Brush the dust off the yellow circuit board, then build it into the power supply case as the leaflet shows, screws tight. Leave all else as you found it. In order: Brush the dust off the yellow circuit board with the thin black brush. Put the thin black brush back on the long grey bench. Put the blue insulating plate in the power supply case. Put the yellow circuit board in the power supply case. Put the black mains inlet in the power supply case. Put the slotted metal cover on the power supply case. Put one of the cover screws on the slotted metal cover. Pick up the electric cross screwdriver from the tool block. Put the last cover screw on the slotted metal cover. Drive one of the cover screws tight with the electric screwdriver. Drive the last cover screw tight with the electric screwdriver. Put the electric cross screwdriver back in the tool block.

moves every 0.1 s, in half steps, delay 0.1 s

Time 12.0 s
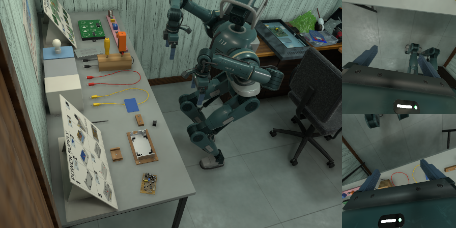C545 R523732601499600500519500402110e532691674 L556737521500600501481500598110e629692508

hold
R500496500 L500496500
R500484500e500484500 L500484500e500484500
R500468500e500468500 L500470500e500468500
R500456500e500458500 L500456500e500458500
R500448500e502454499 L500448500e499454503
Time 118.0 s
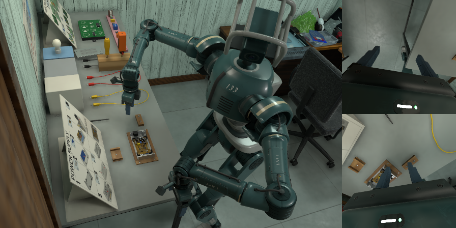C545 R478756509500600500526500597046e495691582 L534760395501600499468501595100e599690362

R463484567500558500507
R463486567502558499500
R465486566503560501500
R466486568503560501500
R466484568501560502500
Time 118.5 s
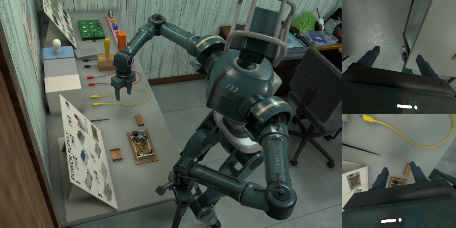C545 R469752528501600500573500569060e504690594 L534760395501600499468501595100e599690362

R466484568500560500500
R466484568500560500500
R466486568500560500500
R466486568503560501500
R466486568503558501500
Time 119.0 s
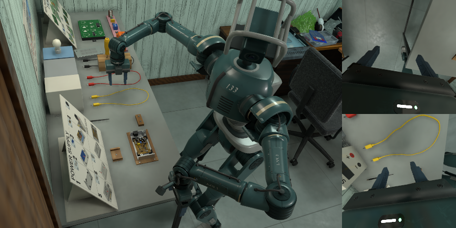C545 R460748546500600499598500520060e511690601 L534760395501600499468501595100e599690362

R465484566500558500500
R465484566500560500500
R464484569503560501500
R464484569503560501500e504492502
R465484566501560502500e501492502
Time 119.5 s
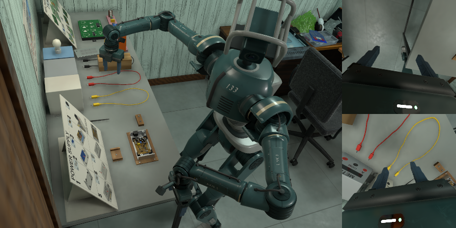C545 R451744564500600499594499466060e514689603 L534760395501600499468501595100e599690361

R466484565500560500500e499496498
R466486565500558500500e496498493
R465486566500558500500e492496491
R466486565502556499500e487496487
R471488555502548499500e486496485
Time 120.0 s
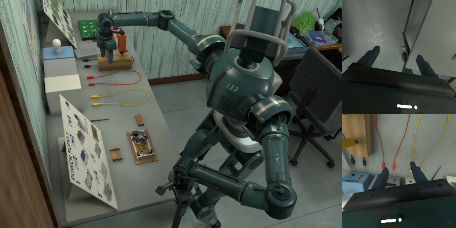C545 R441739582500600499562499421060e513688603 L534760395501600499468501595100e599689362

R479490540503538501500
R488494522501520502500
R497498509
hold
R500500500500500500500
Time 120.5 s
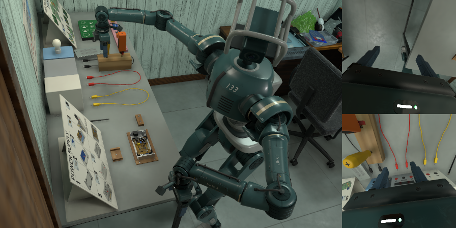C545 R437737591500600499538499407060e511687601 L534760395501600499468501595100e599690362

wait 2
B500498501
B500493502
B499488503
B498483504
B498479505
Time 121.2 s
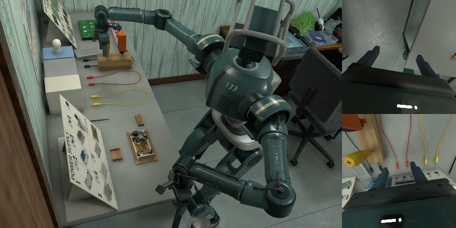C545 R435737592500600499538499408060e509687602 L534760397501600499467501595100e599690364

B498474506
B498470508
B498467509
B498465509
B498464509
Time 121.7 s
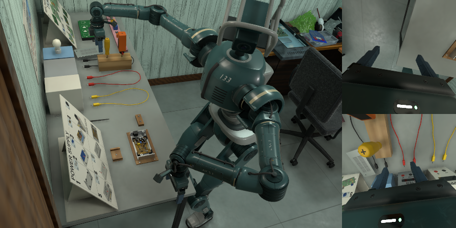C545 R428737602500600499541499409060e502687613 L531760409501600499465501594100e597690377

B498463509
B498462510
B497462510
B497464510
B498466509
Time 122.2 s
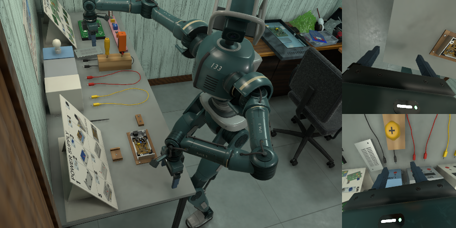C545 R417737614500600499544499410060e490687628 L526760425501600499462501592100e594690396

B498468508
B498471507
B498475506
B499479505
B499484504
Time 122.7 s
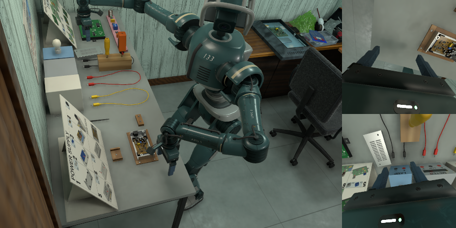C545 R407737624501600499546499411060e480687640 L522760438501600499459501591100e591690411

B499489503
B499494502
hold
hold
hold
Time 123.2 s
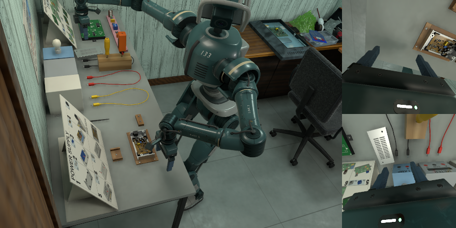C545 R404737627501600499547499412060e477687644 L521760442501600499458501591100e590690416

hold
hold
R504522517500500500510
R510544537500502500525
R515566555
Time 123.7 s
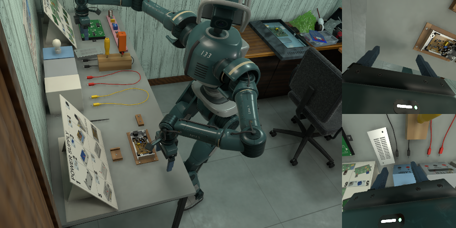C545 R405740629500600499547499412067e477687644 L521760442501600499458501591100e590690415

R515576562501502502529
R518582567
R517582566501504502521
R514570558
R510554544
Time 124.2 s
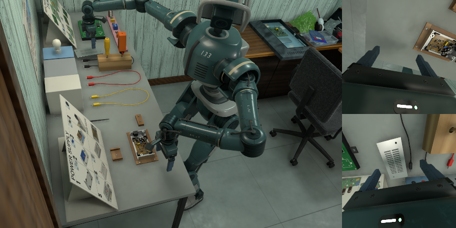C545 R409761645500600500545500411110e482691649 L521760442501600499458501591100e590690415

R505530523
hold
R500500500
hold
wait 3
R501518502500500500489
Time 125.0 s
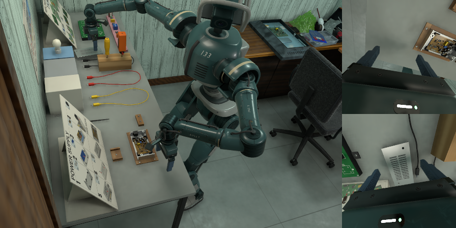C545 R410766650499600500545500411110e483692649 L521760442501600499458501591100e590690415

R502536503500500500482
R502548503
R500550500
R500544500
R500534500
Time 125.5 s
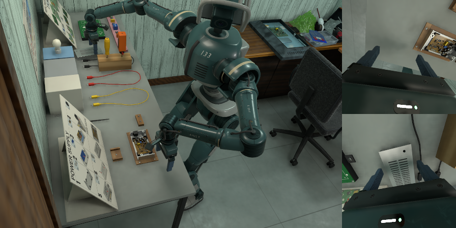C545 R410775650500600500545500411092e481694647 L521760442501600499458501591100e590690415

R501518502
hold
hold
hold
R500500500500500500478
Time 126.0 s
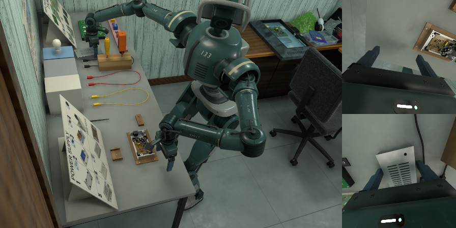C545 R410780650499600500545500411092e480696646 L521760442501600499458501591100e590690415

hold
hold
hold
hold
hold
R503478501
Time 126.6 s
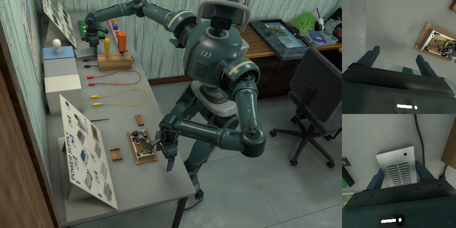C545 R410780650499600500545500411081e480696646 L521760442501600499458501591100e590690415

R503452501
R504422499500500500500
R508402497500498500500
R508394495500496500500
R508394490499492498500
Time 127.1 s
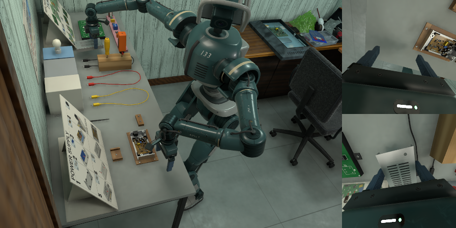C545 R412762650499600500546501411081e484692651 L521760442501600499458501591100e590690415

R506394487499490498500
R505392485500490500500
R506394480500490500500
R510398472500488500500
R514412452499484498500
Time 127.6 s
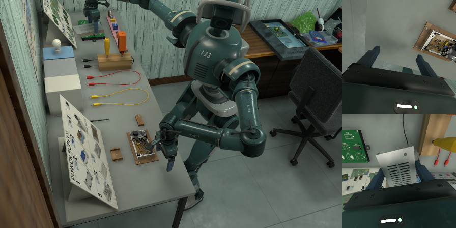C545 R414734646499600500553500415081e488688654 L521760442501600499458501591100e590690415

R521428434499480498500
R526452416500480500500
R530474404500478500500
R533490397499478498500
R533500397499478498500 L500500500500500500485
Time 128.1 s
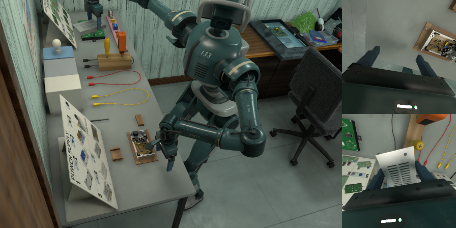C545 R420720626499600500568501427081e487687653 L521760442501600499458501591100e590690415

R533504397499478498500e485494488 Le499500498
R535506396499478498500e480492484 L500500500500500500476e499500498
R537510397499476498500e478494481 Le499500498
R542516400498476501500e479500478 L500500500500500500479
R546522405498474501500e479502478
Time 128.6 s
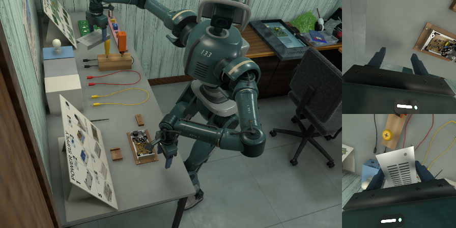C545 R429721599500600500582500442081e482686649 L521760442501600499458501591065e589690416

R548528409499474498500e476498475 L500500500500500500479
R549534410499472498500
R550540412497472499500 L500500500500500500484
R553542417499472498500
R554542419499472498500
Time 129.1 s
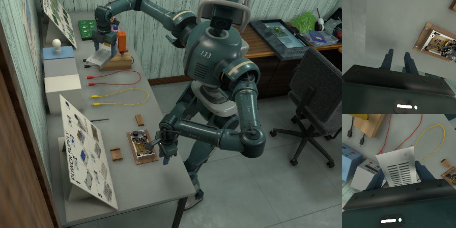C545 R442730575500600500593500464081e475686642 L521760442501600499458501591030e590690415

R553542417498472501500
R552542415498472501500
R552542415499472498500
R553544417499472498500e462508432
R553544417500474500500
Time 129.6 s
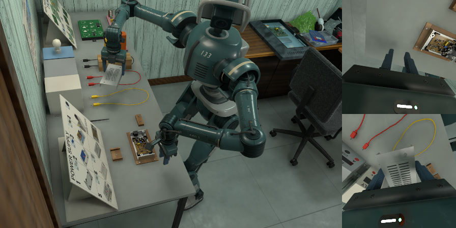C545 R456741552500600500599500489081e466689629 L521760442501600499458501591030e590690415

R553540417498472501500
R553540417497472499500
R553542417499472498500
R552542415500474500500
R553538413498474501500e489516400
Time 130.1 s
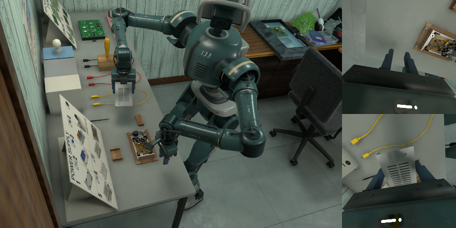C545 R471753530500600500599499515081e458694607 L521760442501600499458501591030e590690415

R552534411497478499500
R549530410497482499500
R548524409500486500500
R548520406500490500500
R547514404
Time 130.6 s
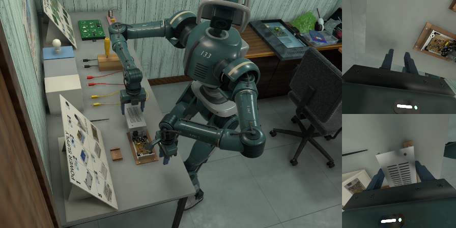C545 R484761506500600501595500531081e457699579 L521760442501600499458501591030e590690415

R544512404
R542512403e542508403
R541516409e543506417
R527528439
R512538471 L500500500
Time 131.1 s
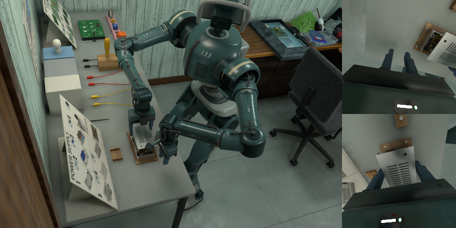C545 R495766482500600501595499533081e467702553 L521760442501600499458501591030e590690415

R502526492
hold
R500500500
hold
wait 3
R499500503499500503500
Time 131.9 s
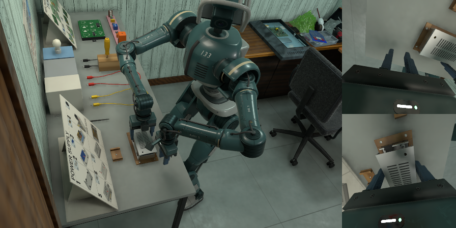C545 R496770480500600500595500532081e470705550 L521760442501600499458501591030e590690415

R499502506497500507500
R497504507496500508500
R498504508496500508500
R500504507497500507500
R499508506
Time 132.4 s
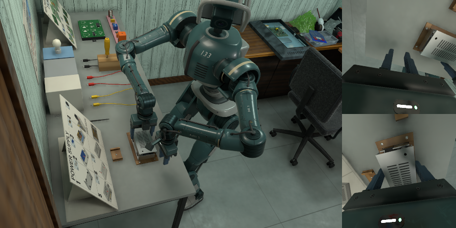C545 R496771481495600497594506532081e469705551 L521760442501600499458501591030e590690415

R497508502
R494504499
R495504496501500497500
R498506497501500494500
R500510500503500491500
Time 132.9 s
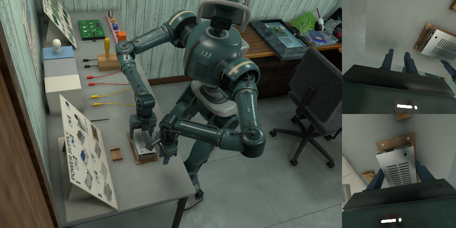C545 R495773481495600498594505532081e469706551 L521760442501600499458501591030e590690415

R501510502504500492500
R502510499505500497500
R502508499506500501500
R500508500
R500508500
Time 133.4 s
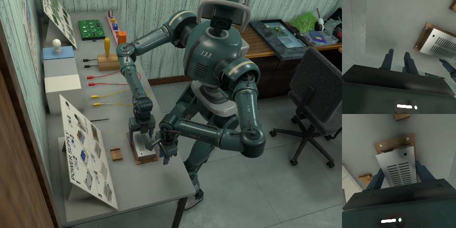C545 R495775481499600502595501532081e470708550 L521760442501600499458501591030e590690415

R500508500
R499504503
R498502504
R498502504497500499500
R501506502496500498500
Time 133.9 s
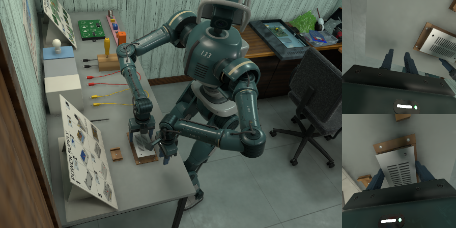C545 R494777482499600502595501532081e471708550 L521760442501600499458501591030e590690415

R502508499496500498500
R501508497
hold
hold
R498504501500500500510
R498498501500500500506
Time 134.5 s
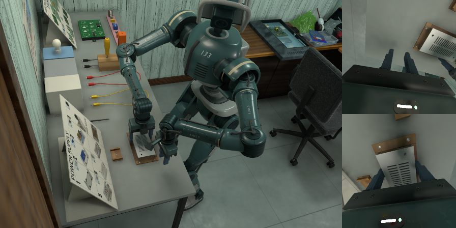C545 R495778482500600500595500532081e470709551 L521760442501600499458501591030e590690415

R498480501
R500454500
R499426498e488458500
R499406498e489448498
R499394498e490446499
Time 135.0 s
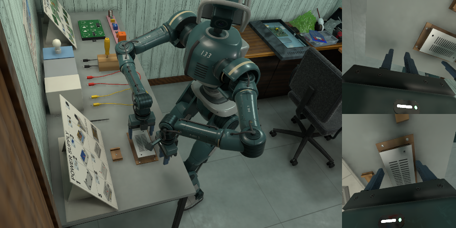C545 R495769482500600500595500532087e469705552 L521760442501600499458501591030e590690415

R500392500502500499497e493446500
R500394500502500499497e494444502
R498396501500500500497e496442501 L498502504
R498398511 L488504529500504500500
R493404526 L476508559500508500500
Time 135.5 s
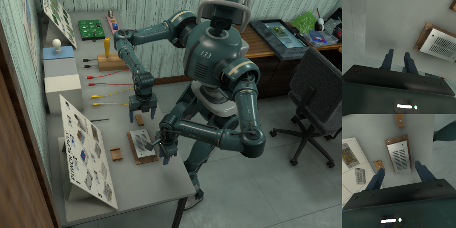C545 R495741482500600500595500532083e467690552 L521761442501600499458501591030e589690416

R484436559 L467512581500512500500e427502510
R475468586502500499495 L463514594500514500500
R470488601 L462514599500514500500
R470494604e468498600 L461514600500514500500
R473498604502502499500 L461516597501514502500
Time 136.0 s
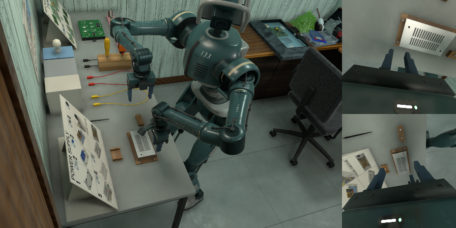C545 R490726499500600499595500532078e460684566 L513763463501600499468501595030e571692419

R473496604 L461516597501514502500
R473498604 L461516597503512501500
R473498604 L459514598501514502500e416514555
R471498605500502500500 L459514598501514502500e419514563
R471498605 L459516598501514502500e424516569
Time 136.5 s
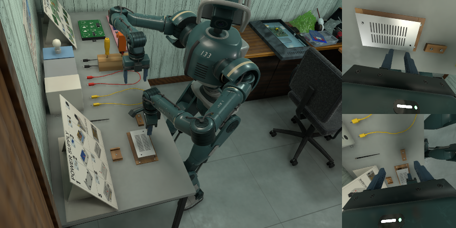C545 R483725526500600500595500531078e456685595 L503768489501600500480501598030e547696431

R473498604 L461516597500514500500e428518576
R473496601502500499500 L463514596500514500500e435514579
R472496602 L466512587501512502500
R470496604 L472512571501510502500
R473496604502502499500 L484508542
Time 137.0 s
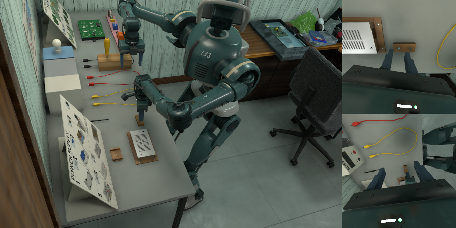C545 R475724553500600499595500531078e464686626 L493771515501600500492500600030e529700451

R473494604 L494502516
R472496602
R473496601
R472496602
R472496602
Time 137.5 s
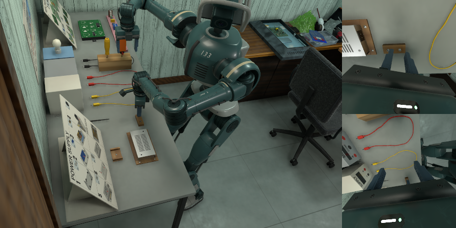C545 R468723581500600499595500530078e485687652 L491772520500600500494500600030e526702455

R472496602500502500500
R473496604e576504539
R473494604e566508528
R474496599
R474498596503502501500
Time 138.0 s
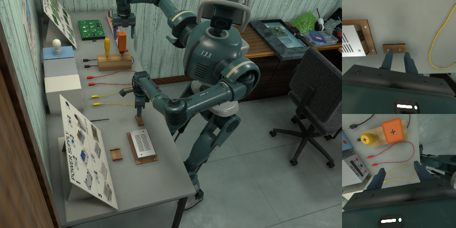C545 R460721608501600499596500529078e507687664 L491772520500600500494500600030e526702455

R476498587e543482510
R483498554e525476505
Re508488502
hold
hold
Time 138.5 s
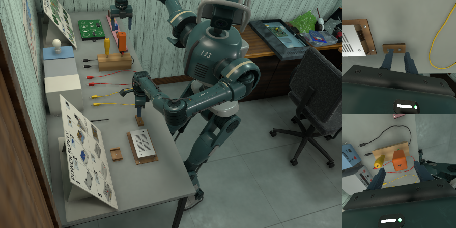C545 R456721626500600500596500528078e516685666 L491772520500600500494500600030e526702455

R500500500
hold
hold
R503518498500500500486 L501516504500500500487
R507540496500500500481 L502532506500500500486
R506558498 L501536504
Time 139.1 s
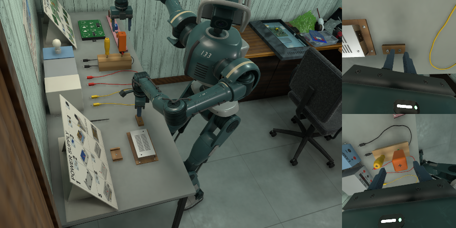C545 R456723625500600500596500528070e516685666 L491774521500600500494500600020e526702456

R503566501500500500490 L500528500500500500484
R500570500 L500516500
R500566500
R500556500
R500540500e500504500
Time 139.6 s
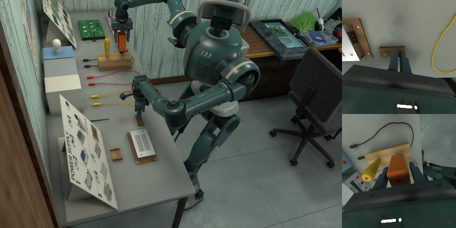C545 R457741625500600500596499528056e518683667 L491779521500600500495500600008e526706457

R500522500e500504500
Re500504500
hold
R500498500498500501473
hold
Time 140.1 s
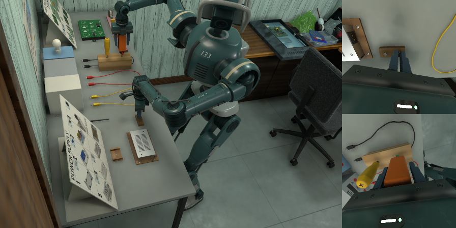C545 R457745625500600500596500528056e518684667 L491779521500600500495500600008e526706457

hold
hold
hold
hold
L500486500
L501466497
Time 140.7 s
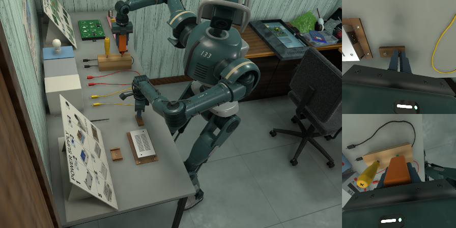C545 R457744625499600499596501528042e519684667 L491778521500600500495500600008e526706457

L505444482e506462477
L511440462
L517458439
L523486418
L524498410
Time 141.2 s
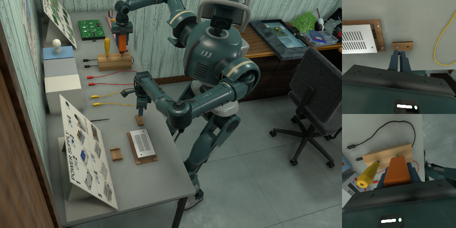C545 R457744625499600499596501528042e519683667 L494767511500600500494500600008e530698449

L523502415
L518506436
L513510458
L506508480
hold
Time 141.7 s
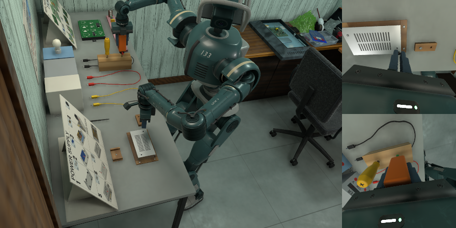C545 R457744625499600499596501528042e519683667 L498768494500600500495500600008e542698435

L500502500
hold
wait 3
L500502500
L501506497e498496501
R500500500501500497500 L501510497
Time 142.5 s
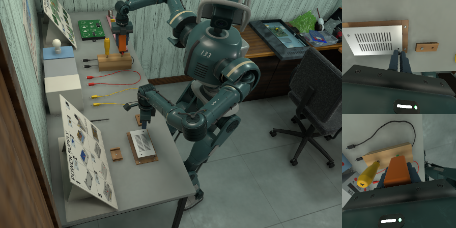C545 R456744625499600499596501528042e519683667 L498769494500600500495500600008e543698435

L499512498
L499512498
L501512497499500503500
L502512499
L500510500501500502500
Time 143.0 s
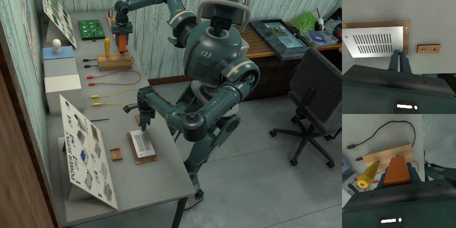C545 R456744625500600500596500528042e519683667 L498772493500600500494500600008e543699435

L498506501
hold
L500502500
L500500500
L498500501
hold
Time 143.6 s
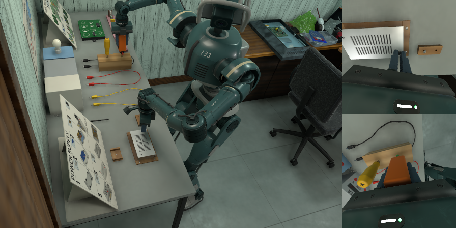C545 R456744625500600500596500528042e519683667 L498773493499600500494500600008e543700435

hold
hold
L500502500
L500504500
L500506500
L500506500
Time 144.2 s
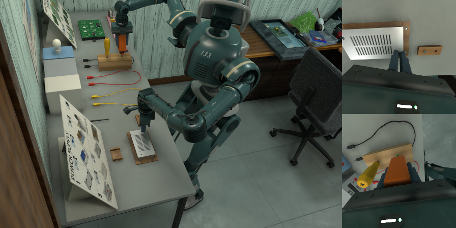C545 R456744625500600500596500528042e519683667 L498774494499600500494500600008e543700435

R500500500500500500500 L500500500
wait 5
L500500500500500500510
hold
hold
hold
hold
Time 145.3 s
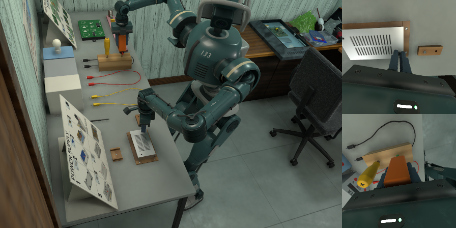C545 R456744625500600500596500528042e519683667 L498774494499600500495500600011e543700435

hold
hold
L500490500
L500476500
L497470514
L493474536
